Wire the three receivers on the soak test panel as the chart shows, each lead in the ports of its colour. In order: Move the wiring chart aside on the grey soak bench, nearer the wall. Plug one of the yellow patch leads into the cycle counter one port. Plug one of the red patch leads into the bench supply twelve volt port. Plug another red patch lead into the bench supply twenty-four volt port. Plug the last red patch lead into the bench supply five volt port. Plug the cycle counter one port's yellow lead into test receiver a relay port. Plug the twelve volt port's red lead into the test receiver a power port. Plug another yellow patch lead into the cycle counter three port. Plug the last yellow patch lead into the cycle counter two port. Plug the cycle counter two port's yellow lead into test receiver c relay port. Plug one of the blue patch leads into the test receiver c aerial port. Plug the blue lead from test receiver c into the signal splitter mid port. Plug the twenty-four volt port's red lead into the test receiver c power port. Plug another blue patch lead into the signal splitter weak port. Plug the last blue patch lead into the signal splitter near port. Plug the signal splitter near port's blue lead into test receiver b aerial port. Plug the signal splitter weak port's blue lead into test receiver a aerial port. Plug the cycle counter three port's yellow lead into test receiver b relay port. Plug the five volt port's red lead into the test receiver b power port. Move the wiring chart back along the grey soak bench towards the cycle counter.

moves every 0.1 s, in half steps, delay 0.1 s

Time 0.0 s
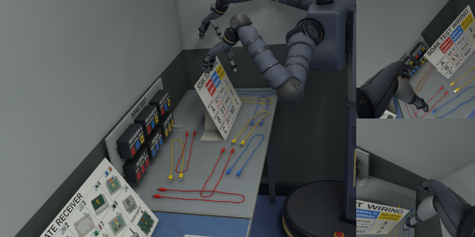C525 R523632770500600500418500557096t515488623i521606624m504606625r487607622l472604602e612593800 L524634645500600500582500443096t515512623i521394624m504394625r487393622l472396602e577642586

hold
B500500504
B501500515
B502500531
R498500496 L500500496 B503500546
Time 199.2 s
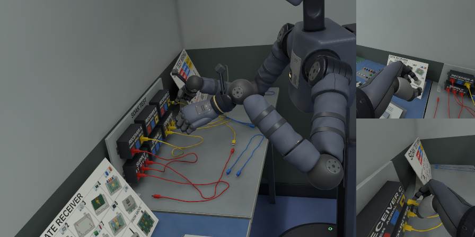C525 R470688709437574523534500594003t516533624i516558626m507545563r490543556l478542551e562684696 L483637538459575552589521540011t515471624i515435626m506456574r490460566l479461560e573658483

R495500503
R494498501
R494498501
hold
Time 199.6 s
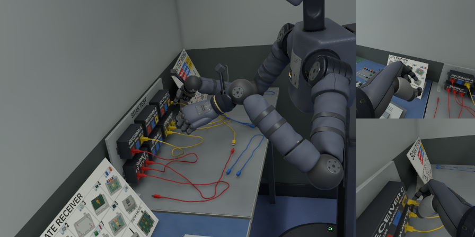C525 R468688709437574523534500594003t515533624i516558626m507545563r490543556l478542551e561683695 L483636538459575552589521540011t515471624i515435626m506456574r490460566l479461560e573658483

R496502502t503514496i502486496
Rt503516494i502484494
Rt504518494i503481493
Rt504520492i504479491
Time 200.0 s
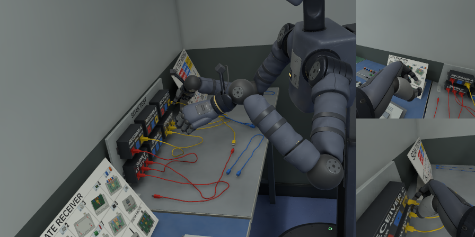C525 R468688709437574523534500594003t515534624i516558626m507545562r490543556l478542551e561683695 L483636538459575552589521540011t515471624i515435626m506456574r490460566l479461560e573658483

Rt504523492i504477490
Rt505528488i505472486
R496502502t505529487i505470484
R494502501498500501500i504469484
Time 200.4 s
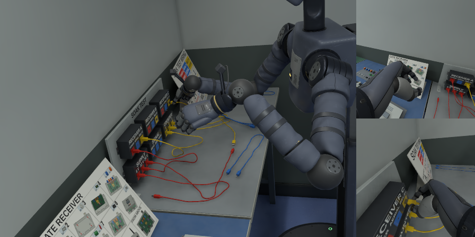C525 R468688710437574523534500594002t516534624i518558626m507545562r490543556l478542551e561683695 L484636538459575552589521540011t515471624i515435626m506456574r490460566l479461560e573658483

R492502502t506529487i505470485
R490502503498502501500
R488502504498504501500
R487502502498506501500
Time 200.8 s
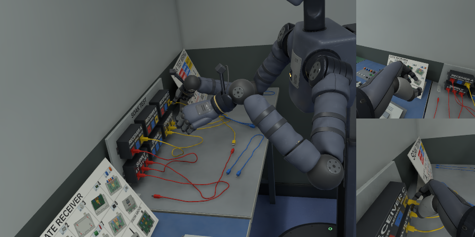C525 R467688710437574523535501594002t515534624i516558626m507545562r490543556l478542551e560683695 L484636538459575552589521540011t515471624i515435626m506456574r490460566l479461560e573658483

R486502503498506501500
R486502503
R485502505
R485504505500498500500
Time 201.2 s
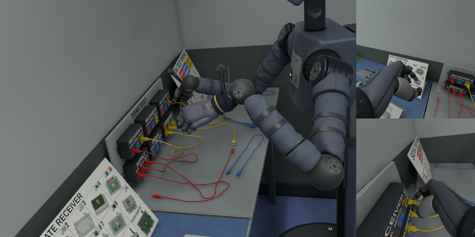C525 R466688710438574524538502592001t514535624i516558626m507545562r490543556l478542551e558683693 L484636538459575552589521540011t515471624i515435626m506456574r490460566l479461560e573658483

R484504503498504501500
R485504501498512501500
R482506500500512500500
R485508501t510528487
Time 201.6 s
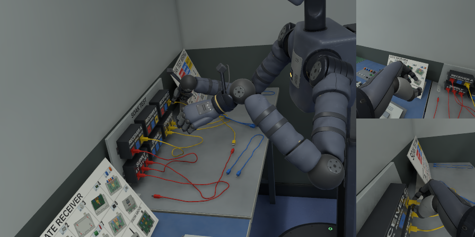C525 R466688710439574526542503591001t513535623i516558626m507545562r490543556l478542551e556682692 L484636538459575552589521540011t515471624i515435626m506456574r490460566l479461560e573658483

R491506504500490500500e507498514
R490506507500484500500e516500523
R489506505500492500500
R488504504500502500500
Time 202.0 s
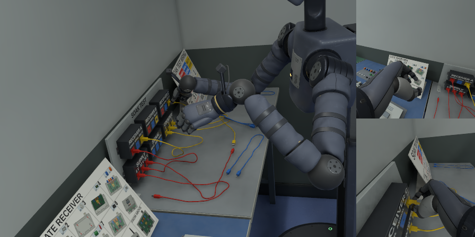C525 R465688710438574525539502592001t514535623i516558626m507545562r490543556l478542551e557682693 L484636538459575552589521540011t515471624i515435626m506456574r490460566l479461560e573658483

R487504502500504500500
hold
hold
R498502501
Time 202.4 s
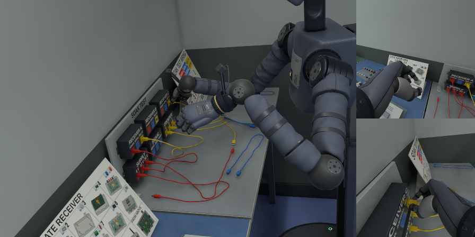C525 R465688710439575526541502591001t514535623i516559626m507545562r490543556l478542551e556681693 L484636538459575552589521540011t515471624i515435626m506456574r490460566l479461560e573658483

R504500498
R502500499
Rt506522492i504476490
Rt502508498i501492497
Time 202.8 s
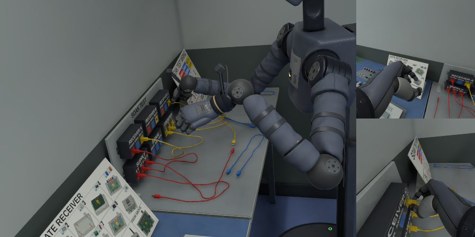C525 R466688710438575526540502591001t515535623i516558626m507545562r490543556l478542551e557682693 L483637538459575552589521540011t515471624i515435626m506456574r490460566l479461560e573658483

Rt500499500i500501500
Rt500498500i500502500
Rt500497500i499503500
R500500500t500496500i499503500
